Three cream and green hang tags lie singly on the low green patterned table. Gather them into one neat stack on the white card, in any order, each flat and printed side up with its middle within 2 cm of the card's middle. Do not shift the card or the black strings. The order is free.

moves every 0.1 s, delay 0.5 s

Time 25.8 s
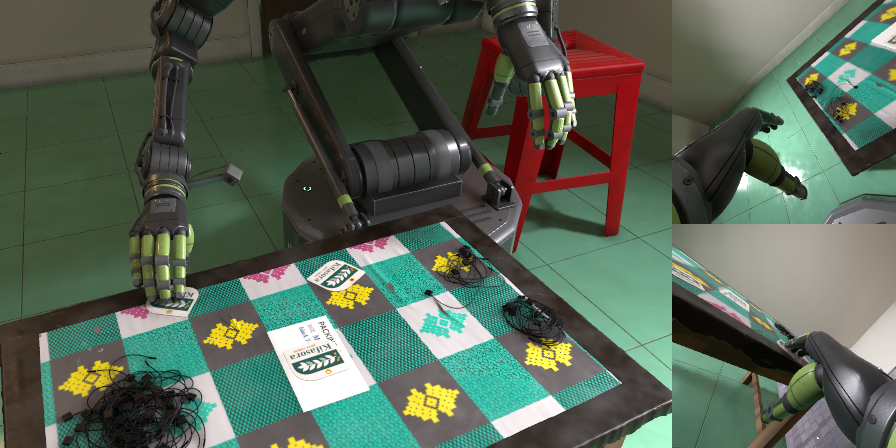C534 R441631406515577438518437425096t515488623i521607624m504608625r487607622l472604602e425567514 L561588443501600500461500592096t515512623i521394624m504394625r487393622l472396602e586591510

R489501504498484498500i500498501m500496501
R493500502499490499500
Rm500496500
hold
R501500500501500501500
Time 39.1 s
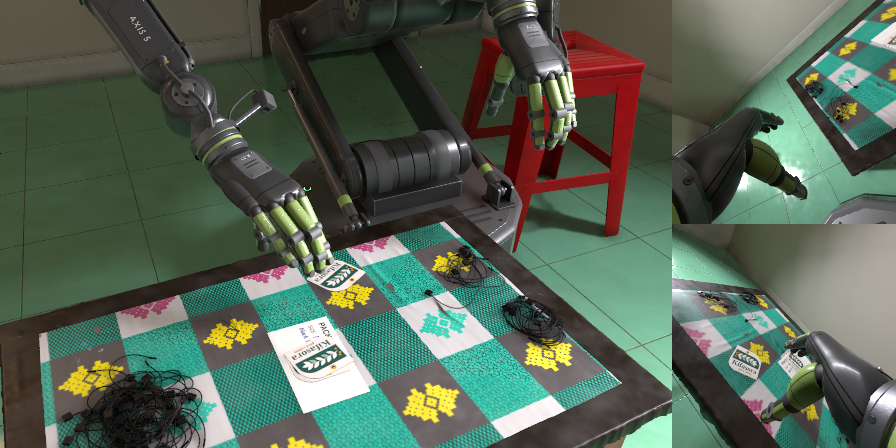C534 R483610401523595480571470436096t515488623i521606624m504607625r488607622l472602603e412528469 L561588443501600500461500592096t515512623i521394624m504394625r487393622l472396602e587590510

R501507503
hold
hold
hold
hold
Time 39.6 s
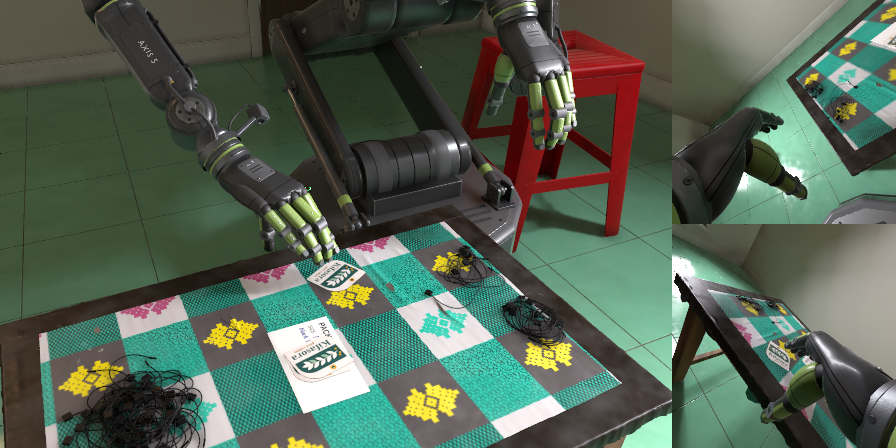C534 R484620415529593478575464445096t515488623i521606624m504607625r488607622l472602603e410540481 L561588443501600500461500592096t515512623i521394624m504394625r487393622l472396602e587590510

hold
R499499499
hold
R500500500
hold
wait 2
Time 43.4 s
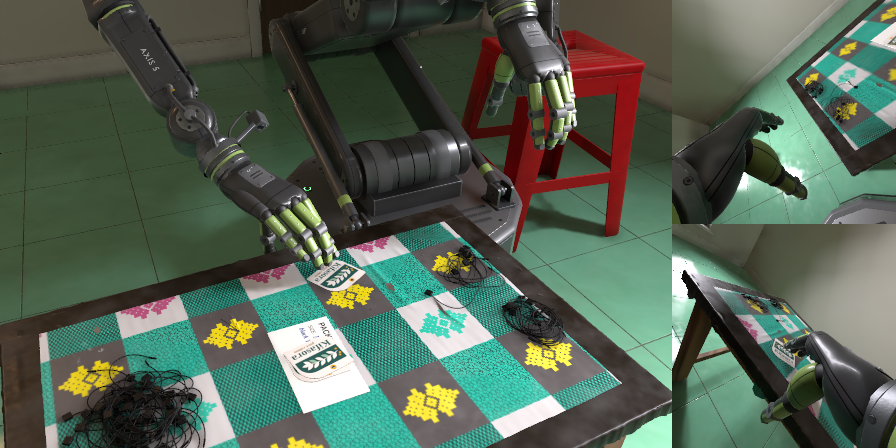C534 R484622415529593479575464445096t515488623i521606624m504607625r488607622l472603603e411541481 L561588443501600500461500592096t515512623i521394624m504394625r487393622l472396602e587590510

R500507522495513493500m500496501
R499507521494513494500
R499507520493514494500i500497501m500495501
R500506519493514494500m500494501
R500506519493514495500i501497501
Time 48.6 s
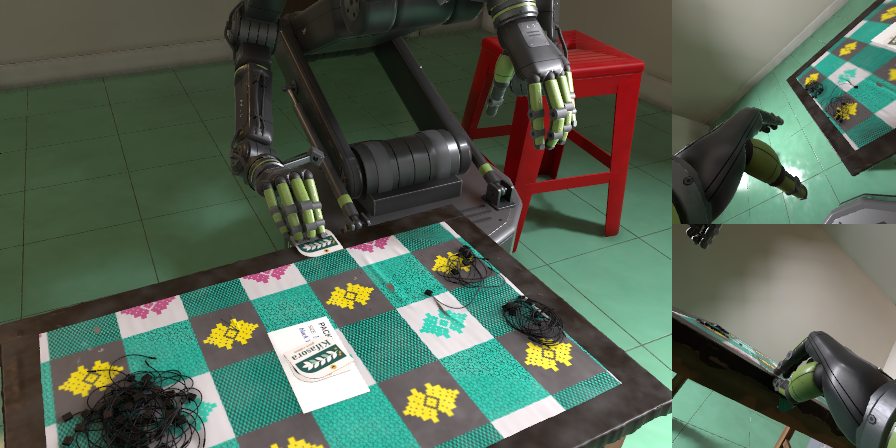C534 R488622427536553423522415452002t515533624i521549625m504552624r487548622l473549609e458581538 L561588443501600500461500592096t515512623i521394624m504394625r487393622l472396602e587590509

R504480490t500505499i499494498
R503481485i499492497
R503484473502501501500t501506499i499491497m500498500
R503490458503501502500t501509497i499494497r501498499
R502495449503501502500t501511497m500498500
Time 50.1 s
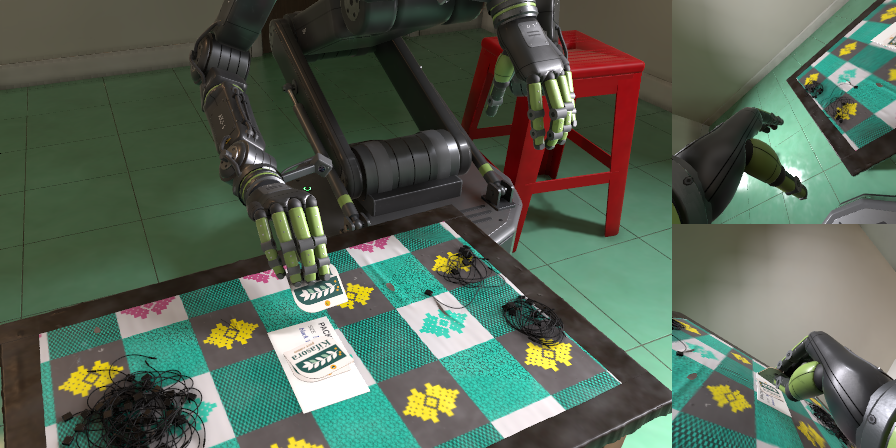C534 R490609382531561427523421443000t515537624i522548625m504549624r488547621l473548609e445586497 L561588443501600500461500592096t515512623i521394624m504394625r487393622l472396602e587590510

hold
hold
hold
Rt500506498i499495498r500499500
Rt500499500i500499500m500499500r500499500
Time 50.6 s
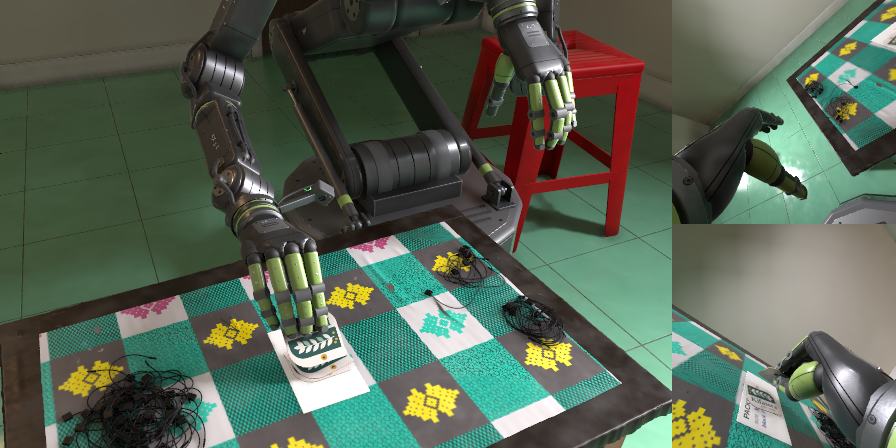C534 R490613368529564429524423440000t515537624i522548625m504549624r488547621l473548609e447587486 L561588443501600500461500592096t515512623i521394624m504394625r487393622l472396602e587591510

Rt500498500i500502500m500502500r500502500l500502500
Rt500496500i501507501m500505500r500504499l499504500
Rt500495500i501512500m500511500r500511500l499510501
Rt500495500i500513500m500510501r500508500l499512501
Rt500499501i499507500r500510501l500509500
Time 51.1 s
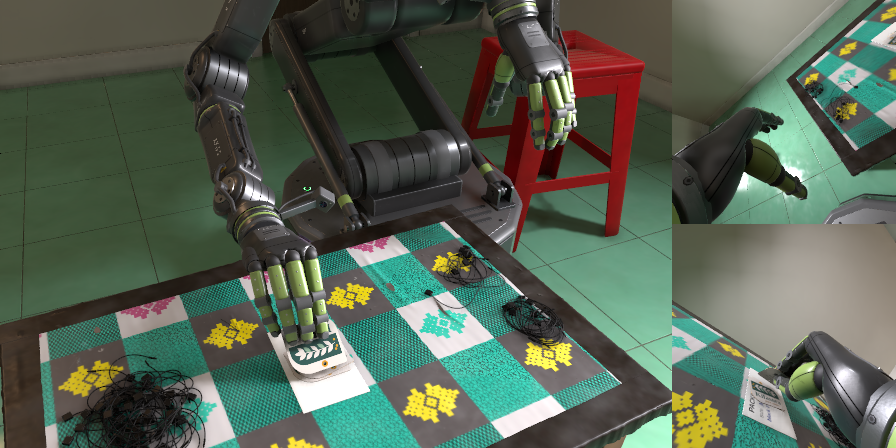C534 R490613368529564429524423441000t515536624i522548625m504549624r488547622l473548609e447587486 L561588443501600500461500592096t515512623i521394624m504394625r487393622l472396602e587591510

Rt500502500m500503501l500506500
R500501501504500502500l501503500
R499504502512500505500t500502500
R498506504517500507500r500501500
R497506506518501508500
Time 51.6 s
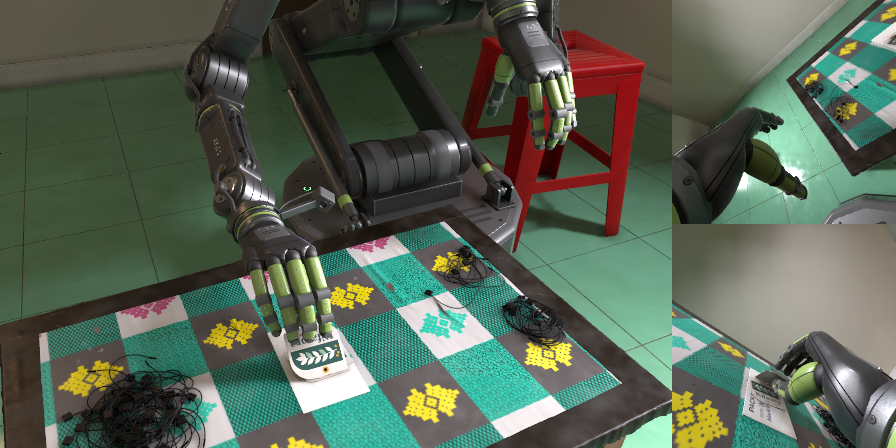C534 R490613368529564429524423441015t515530624i522561625m504559624r488557621l472560609e447587486 L561588443501600500461500592096t515512623i521394624m504394625r487393622l472396602e587591510

R496505507518501508500
R496504507518500507500
R495503506516500507500
R495502507513500506500
R496500506513500505500
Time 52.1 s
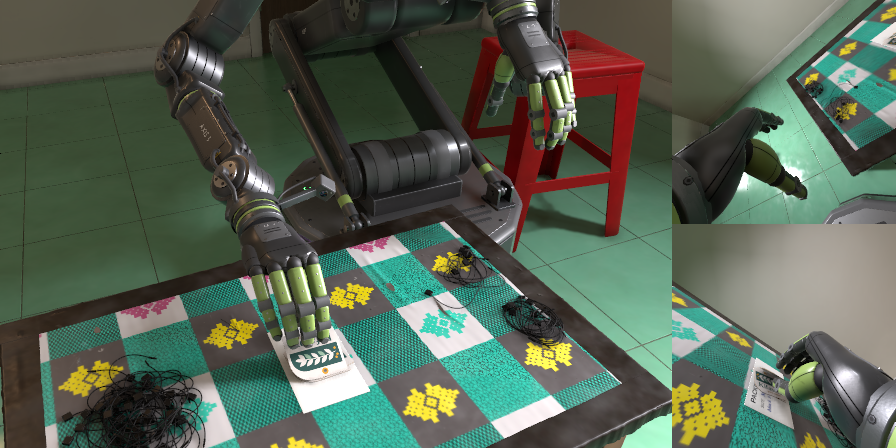C534 R489616370522580445530440426013t515533624i522561625m504560625r488561622l473563609e434576479 L561588443501600500461500592096t515512623i521394624m504394625r487393622l472396602e587591510

R497500504515500506500
R496489506512500506500
R495470511506500503500
R497466511
R499482506
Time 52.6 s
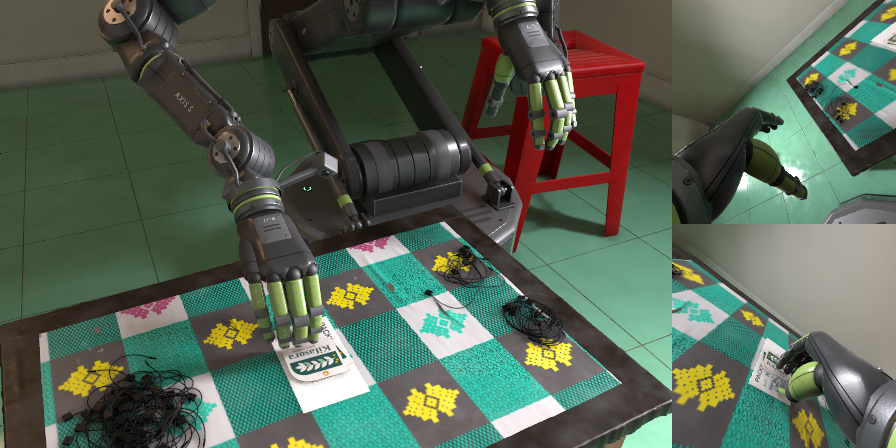C534 R487619375513595470535468412012t515534624i522561625m504560625r488561622l473563609e424557465 L561588443501600500461500592096t515512623i521394624m504394625r487393622l472396602e587591510

hold
hold
hold
hold
R495487511t500494500i499506500m500507500r500506500l500506500
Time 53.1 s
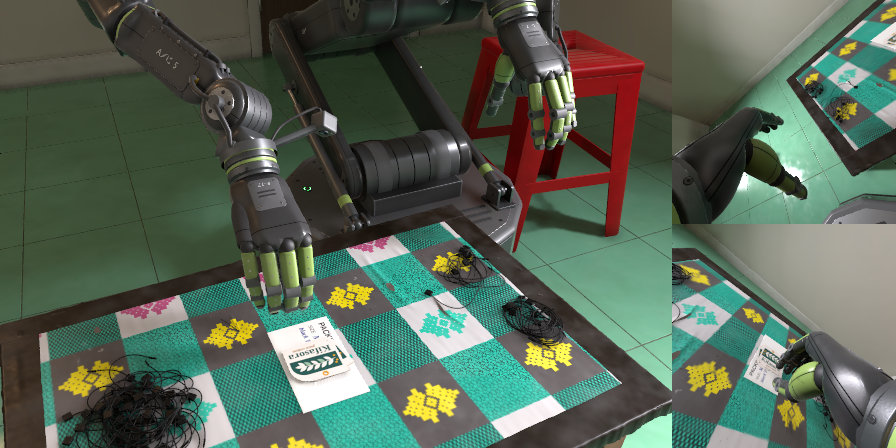C534 R485609380507598481537479409013t515533624i522561625m504560625r488561622l473563609e419544461 L561588443501600500461500592096t515512623i521394624m504394625r487393622l472396602e587591510

R489476523t500482500i499518500m500516500r500513500l501514500
R487472527t500471500i500528500m500529500r500527500l500525500
R487473527t500464500i500535500m500534501r500529501l498529496
R488472527t500470498i500529498m500527501r500531500l500523494
R489474526501501500500m500519500r500520499l500515494
R492484516m500509499r500512498l500509495
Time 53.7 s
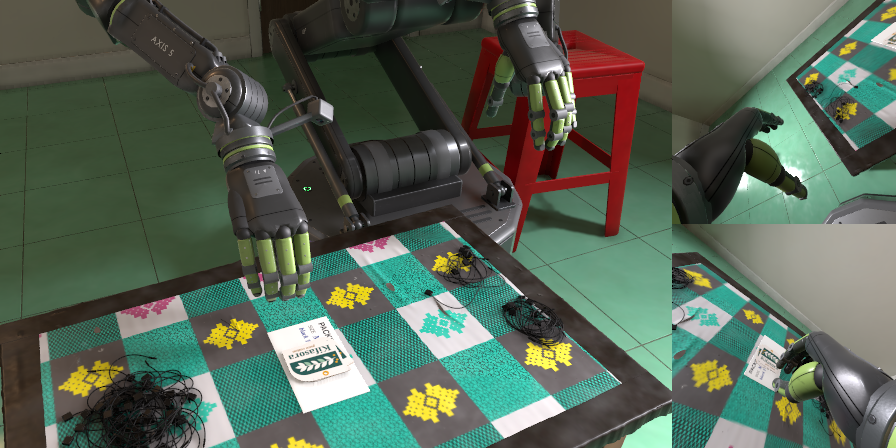C534 R483604385508598481537479409024t515528624i521567626m504567625r488567622l473569610e416535463 L561588443501600500461500592096t515512623i521394624m504394625r487393622l472396602e587591510

Rr500504499
R500500501
Rt500499500l501499501
hold
Rl501499501
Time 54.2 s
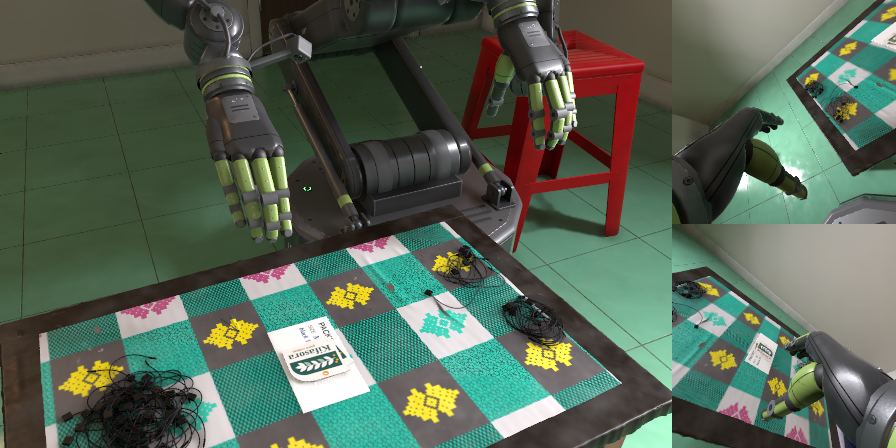C534 R477591398508598480536479409096t515489623i521602625m504605626r488605622l472602604e415503464 L561588443501600500461500592096t515512623i521394624m504394625r487393622l472396602e587591510

Rl500501499
hold
hold
hold
hold
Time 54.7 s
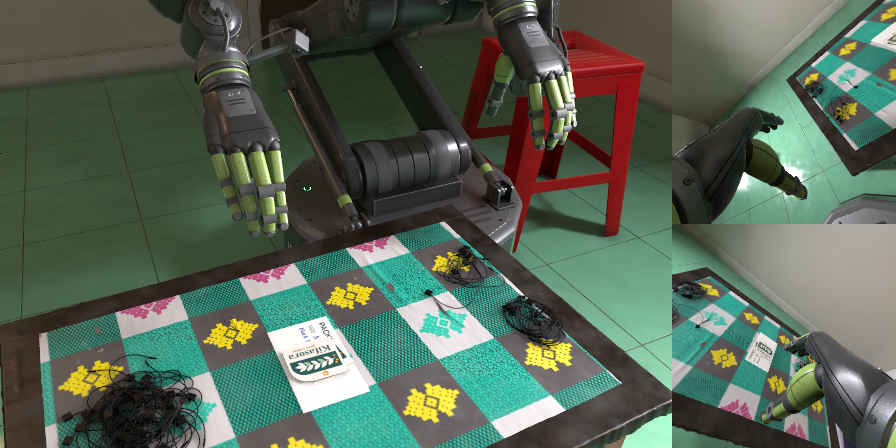C534 R477592398508598481536479409096t515487623i521601626m504606625r488607622l473603603e415503464 L561588443501600500461500592096t515512623i521394624m504394625r487393622l472396602e587591510

hold
hold
hold
hold
hold
hold
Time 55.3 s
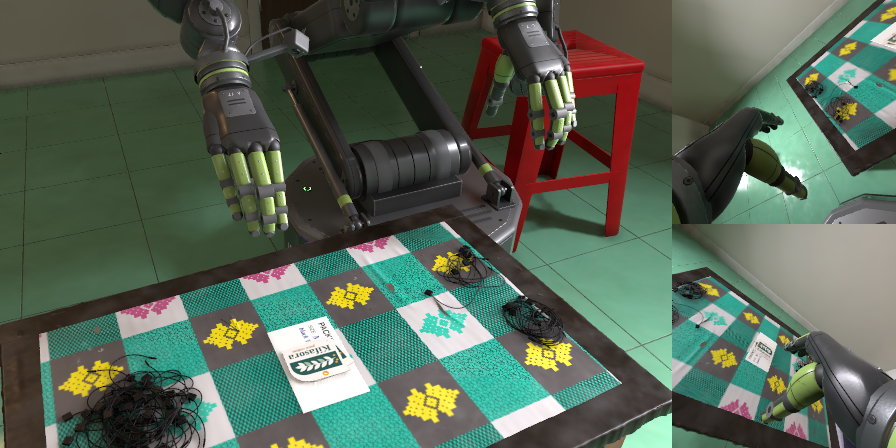C534 R477592398508598481536479409096t515488623i521601626m504606625r488607622l473601604e415503464 L561588443501600500461500592096t515512623i521394624m504394625r487393622l472396602e587591510

hold
hold
hold
hold
hold
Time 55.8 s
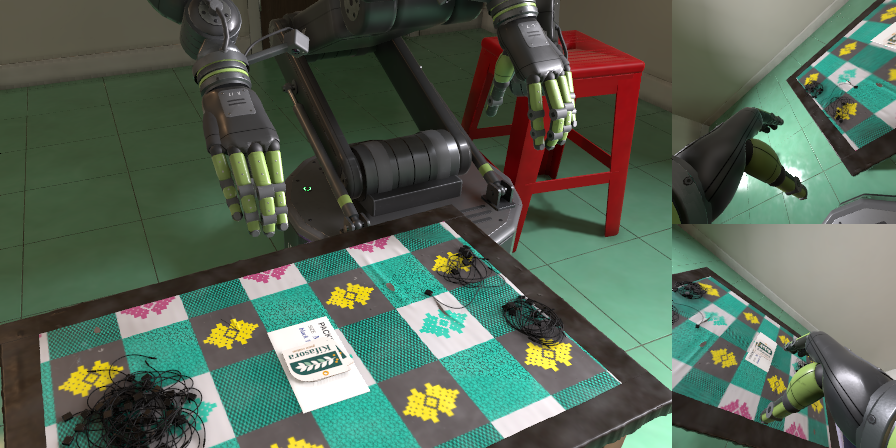C534 R477592398508598481536479409096t515488623i521601626m504606625r488607622l473601604e415503464 L561588443501600500461500592096t515512623i521394624m504394625r487393622l472396602e587591510

done
